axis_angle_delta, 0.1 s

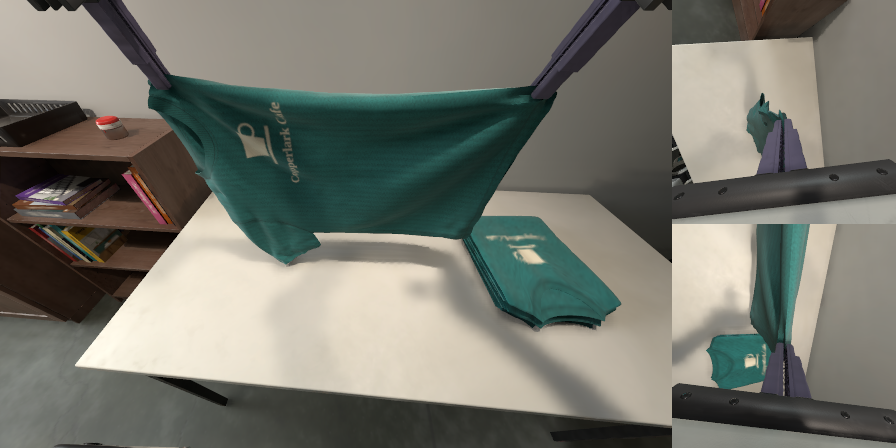R 561 -280 485, 39 -1 -92, 92 -2 39, 4. L 572 334 484, 39 -1 -92, 92 -2 39, 3. Base. Camera 152 6 573, 71 5 -70, 7 -100 0

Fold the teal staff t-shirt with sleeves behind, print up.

right position: -1.6 0.0 -1.4; rotation: -0.07 1.00 0.00 2.0; gripper: 0.1
left position: -1.6 0.1 -1.5; rotation: 0.12 0.99 0.00 2.6; gripper: 0.1
base: 0.0 0.0 0.0
